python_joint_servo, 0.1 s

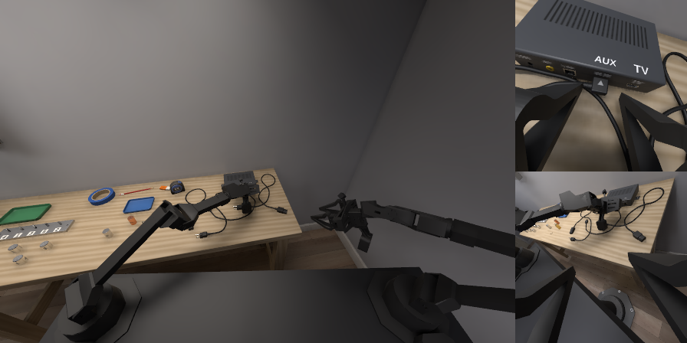R joints 44 -35 143 32 20 159, 269 -217 233, 46 69 -56, 71 -66 -23, 66. L joints 47 65 38 136 -55 73, 608 56 28, 71 8 -70, 12 -99 1, 46. Camera -121 -2 720, 79 -2 -61, -2 -100 0
right.servo_j([0.771, -0.613, 2.496, 0.552, 0.342, 2.779])
right.gripper.move(0.066)
left.servo_j([0.818, 1.130, 0.657, 2.367, -0.966, 1.276])
left.gripper.move(0.046)

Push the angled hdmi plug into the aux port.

left.servo_j([0.819, 1.130, 0.661, 2.359, -0.966, 1.278])
left.gripper.move(0.049)
